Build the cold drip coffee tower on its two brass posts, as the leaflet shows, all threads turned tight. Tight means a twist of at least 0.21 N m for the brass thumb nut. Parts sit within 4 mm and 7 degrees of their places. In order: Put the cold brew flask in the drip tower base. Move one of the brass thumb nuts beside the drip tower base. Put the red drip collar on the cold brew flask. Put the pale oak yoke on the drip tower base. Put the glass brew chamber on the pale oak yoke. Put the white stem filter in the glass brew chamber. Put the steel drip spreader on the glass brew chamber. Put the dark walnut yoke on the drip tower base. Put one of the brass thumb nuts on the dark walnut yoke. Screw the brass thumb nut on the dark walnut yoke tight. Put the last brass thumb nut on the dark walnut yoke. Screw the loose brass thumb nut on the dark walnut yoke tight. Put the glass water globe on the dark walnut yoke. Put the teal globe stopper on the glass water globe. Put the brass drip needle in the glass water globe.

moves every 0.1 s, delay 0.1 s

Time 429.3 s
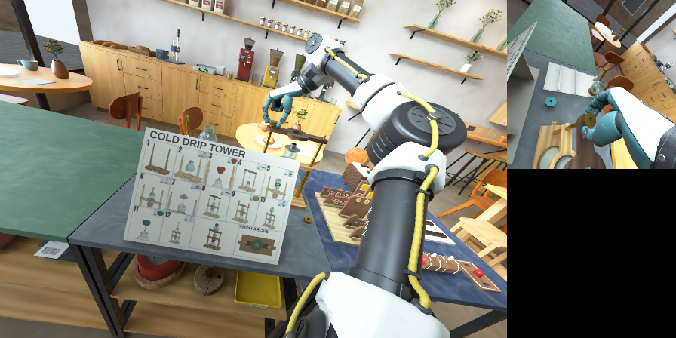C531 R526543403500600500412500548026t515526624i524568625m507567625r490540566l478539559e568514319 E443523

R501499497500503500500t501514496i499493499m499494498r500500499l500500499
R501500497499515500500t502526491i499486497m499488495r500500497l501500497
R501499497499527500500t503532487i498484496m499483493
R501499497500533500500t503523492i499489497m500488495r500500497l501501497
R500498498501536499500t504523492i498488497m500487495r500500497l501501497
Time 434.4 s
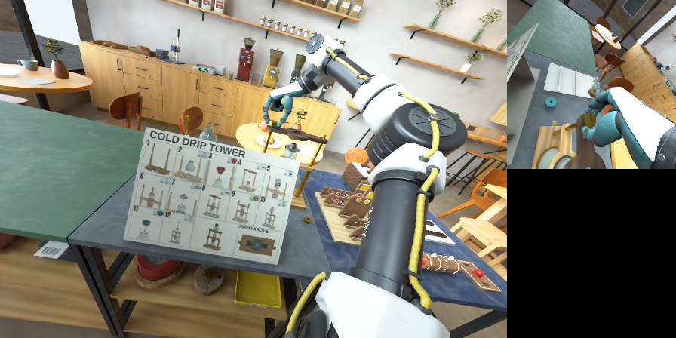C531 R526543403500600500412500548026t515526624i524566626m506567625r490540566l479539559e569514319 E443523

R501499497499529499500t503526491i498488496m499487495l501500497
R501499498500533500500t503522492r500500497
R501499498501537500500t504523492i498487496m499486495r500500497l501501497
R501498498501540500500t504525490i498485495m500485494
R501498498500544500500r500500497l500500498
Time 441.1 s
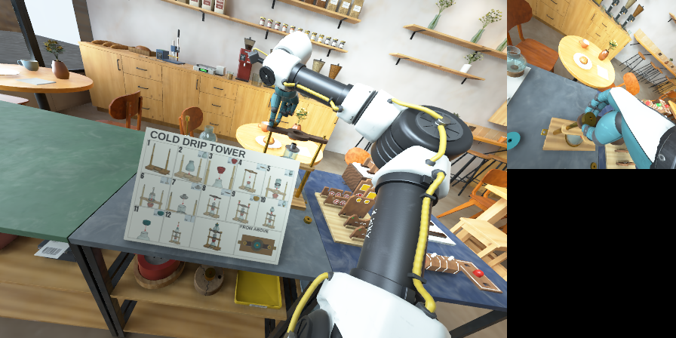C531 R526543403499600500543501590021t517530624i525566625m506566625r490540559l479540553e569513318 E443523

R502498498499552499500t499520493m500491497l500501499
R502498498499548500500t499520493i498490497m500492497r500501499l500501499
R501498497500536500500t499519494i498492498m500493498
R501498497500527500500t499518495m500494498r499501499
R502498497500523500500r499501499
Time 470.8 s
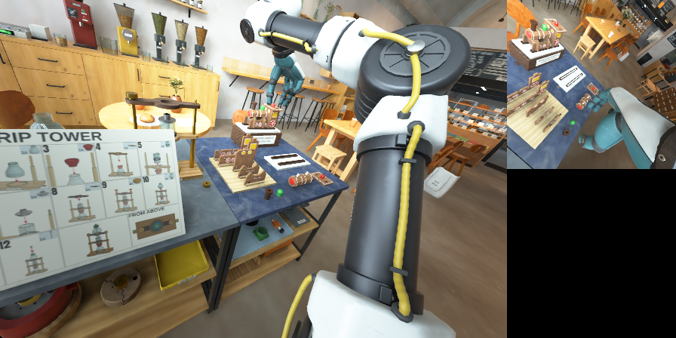C531 R524525401499600500571501570055t515512624i524581626m507581625r490540566l479539560e546497313 E443523

hold
hold
hold
hold
R492503498500496500500
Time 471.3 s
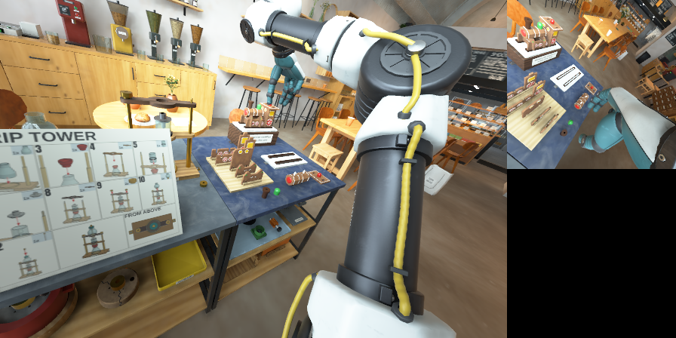C531 R524525401499600500571501570055t515512624i524581626m507581625r490540566l479539560e547497312 E443523

R484511500500492500500
R478522502500488500500
R477530505500485500500
R480538507500482500500
R484544508500481500500
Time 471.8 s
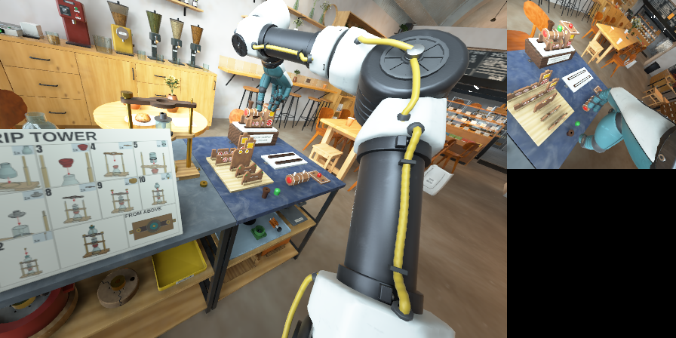C531 R516534402499600500559501581055t515512624i524581626m507581625r490540566l479539560e548498313 E443523

R487547508501481501500
R487548507501481501500
R486548504500481500500
R484548502500481500500
R480548500500481500500
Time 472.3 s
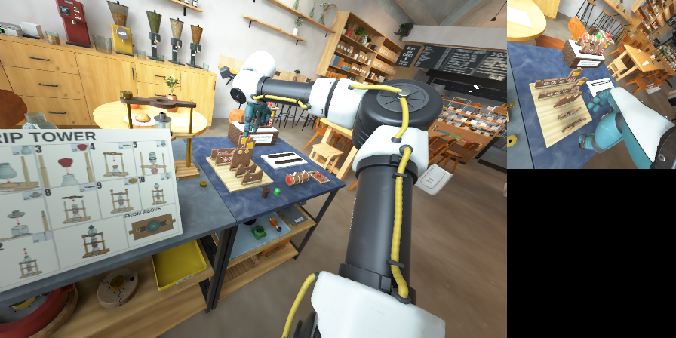C531 R508559406500600500528500596055t515512624i524581626m507581625r490540566l479539560e558511321 E443523

R477548498501481500500
R473546494501481500500
R470542491500481501500
R466539488500482501500
R463536485501482500500
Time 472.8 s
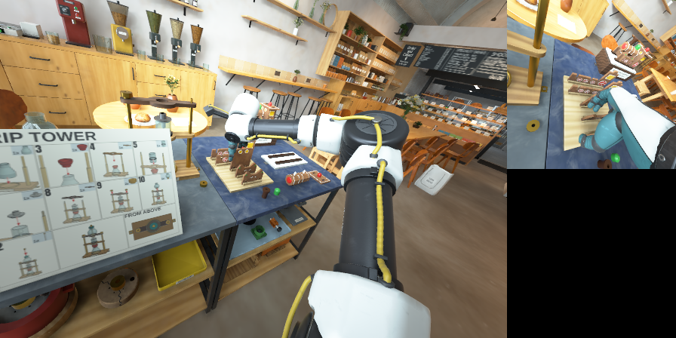C531 R495584405500600500494500600055t515512624i524581626m507581625r490540566l479539560e559522327 E443523

R463531483501483500500
R465527483500484501500
R472521486500487501500
R482515490500491501500
R491508494
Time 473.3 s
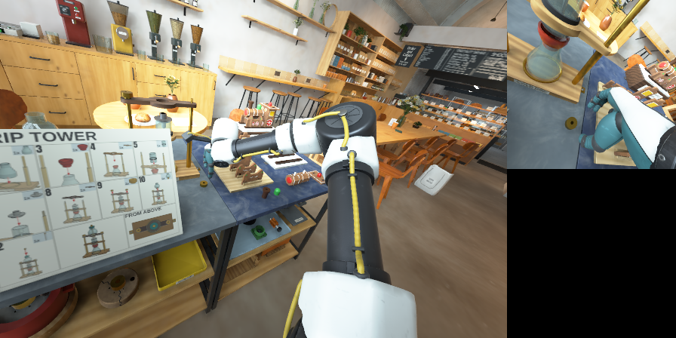C531 R477601398500600500465500594055t515512624i524581626m507581625r490540566l479539560e548521330 E443523

hold
hold
hold
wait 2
R500498501
hold
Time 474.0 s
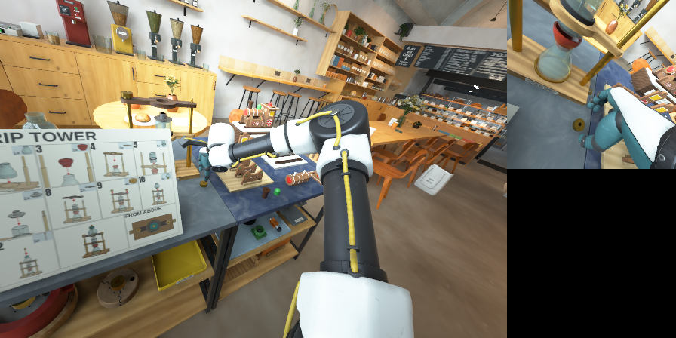C531 R475604396500600500462500592055t515512624i524581626m507581625r490540566l479539560e546521330 E443523

hold
hold
R502506498
R502515498
R502521498
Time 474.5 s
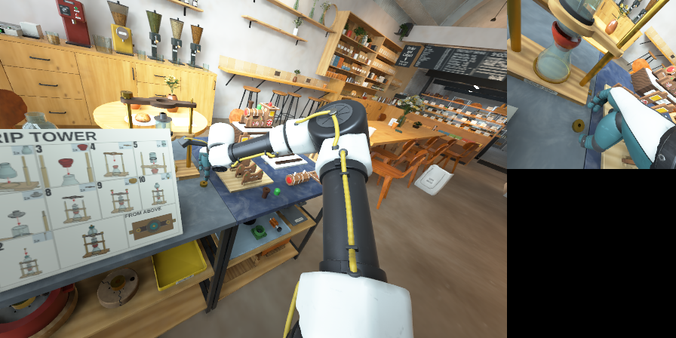C531 R475605397500600500462500592055t515512624i524581626m507581625r490540566l479539560e546522331 E443523

R501522498501499500500t500507500i500494500m500494500
R501518498t500513500i500488500m500488500
R501512498500500500500i500488500m500488500
R501505499t500511500i500487500m500488500
R500501498t500509500i500494500m500490500
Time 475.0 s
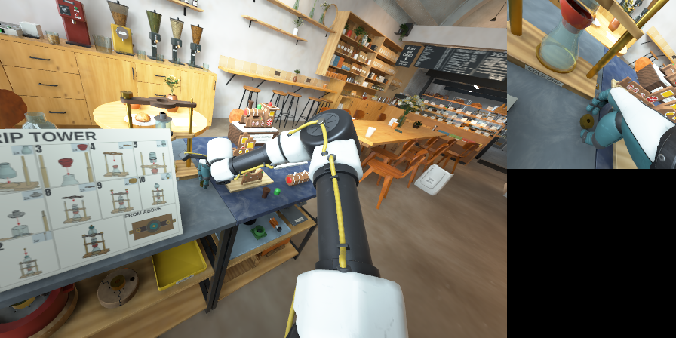C531 R475615397500600500461500592034t515522624i524571626m507571625r490540566l479539560e545526333 E443523

Rt500505500i500494500m500495500
Rt501503499i499496499m500498499
R501499499t502513496i499491497m499494497r500500498l500501498
Rt503524492i498487496m499489495r500500497l501500497
Rt503528490i498486495m499488495l501500497
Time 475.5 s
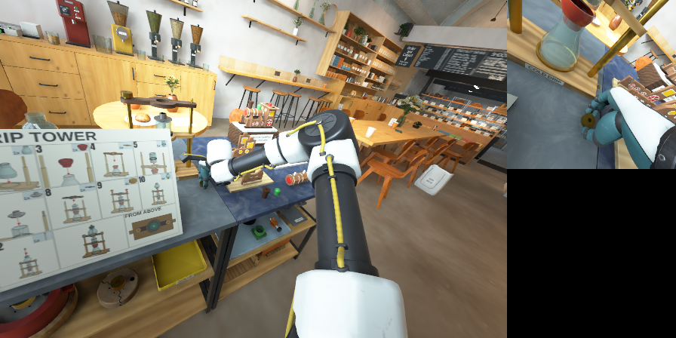C531 R475616397500600500461500592024t515526624i524565626m507565625r490540566l479539559e544527333 E443523

Rt503528490i498484495m499488495r500500497l501500497
Rr500500497
Rm500488495l500500498
R500497498r500500497l500500498
R500489498
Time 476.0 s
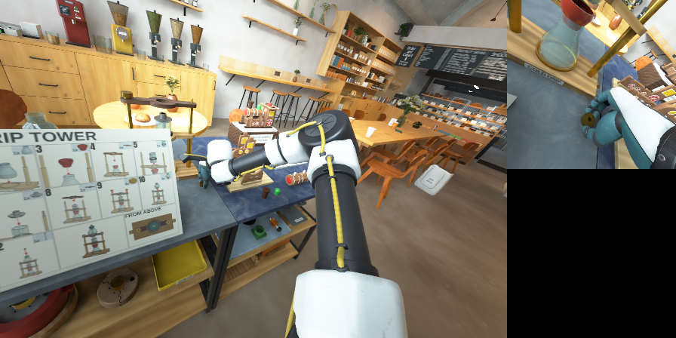C531 R475616397500600500461500592021t515528624i525565626m505563624r490540561l479539555e544527333 E443523

R501478499500499500500t503523492i497485495m500491496r500501497l500501498
R507466501501496500500t502518494i497488496m500493497l500501498
R514459502500493500500t503520494i497487496m500492497
R520453502500491500500t503523493i497485496m500491497r499501498l500501499
R522450501500489500500t503526491i497484495m500490496l500501499
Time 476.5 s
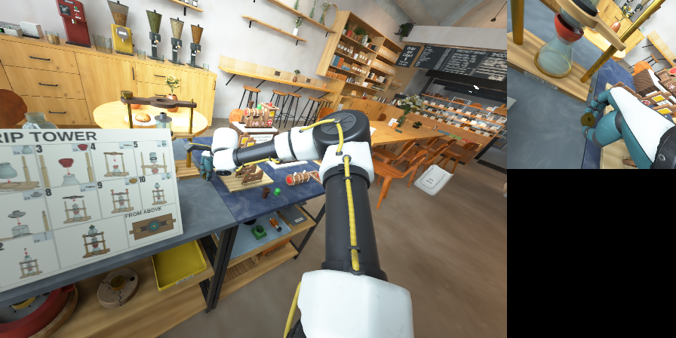C531 R478604398500600501456499590021t515528624i525565626m506563624r490541558l479540552e552525331 E443523

R522449500500489499500t504527490i497483494m500489495r500501499
R522448499500489499500t504526491i496484494r500502499l500501499
R521447497500490499500t504525491
R520447494500490500500m499490496
R518447492500490500500
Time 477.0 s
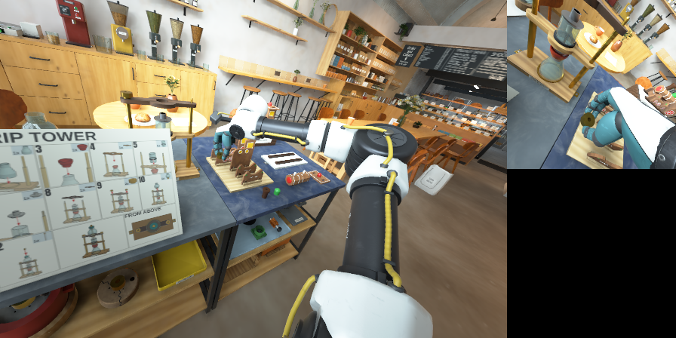C531 R489579398500600501440499580021t515528624i524564626m507563624r490543556l478542551e567526326 E443523

R518446490500490499500
R518447487500490499500
R520449484499490500500
R525452484499491500500
R530455484500491500500
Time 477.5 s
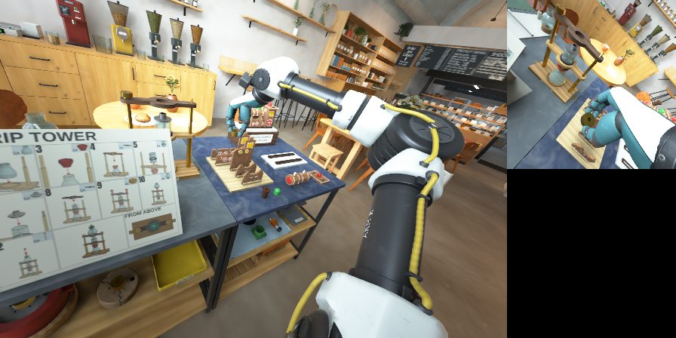C531 R498552394500600500427499568021t515528624i524565626m506563624r490543556l478542551e571516319 E443523

R535462486500491500500t503526490i498483494
R537468489500492499500
R532477493499494499500
R525483495499495500500
R514491497
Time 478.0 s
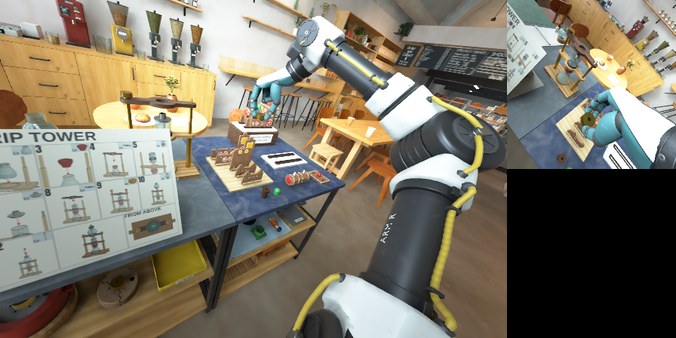C531 R515534388500600501418499557021t515528624i525565626m506563624r490543556l478542551e577514313 E443523

R505496498
R500498498500500499500
hold
hold
B505499504
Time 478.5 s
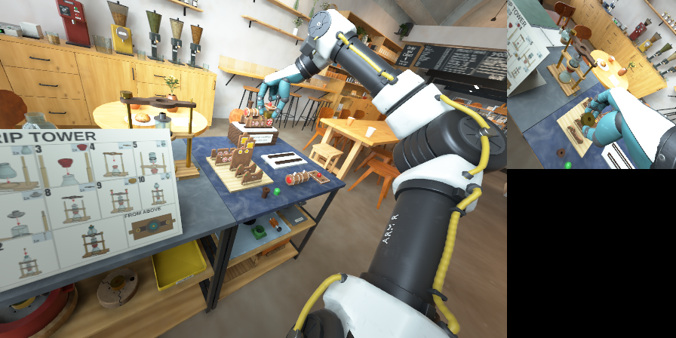C531 R518532388500600500416500554021t515528624i525565626m506563625r490543556l478542551e578514312 E443523

B515498511
B526496520
B534495527
B541495532
B544495534
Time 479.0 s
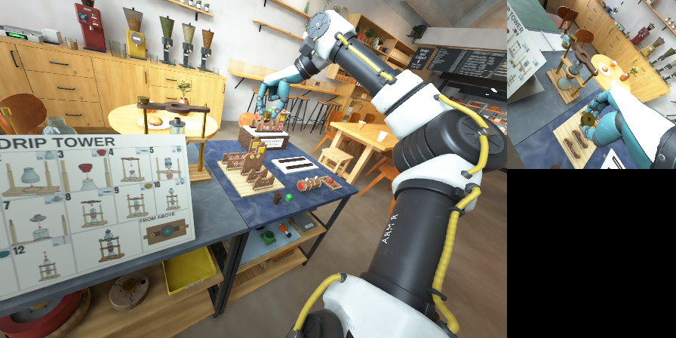C531 R518533388500600500416500554021t515528624i525565626m506563625r490543556l478542551e576514313 E443523

B545494535
B543494534
B538495530
B531496524
B521497517
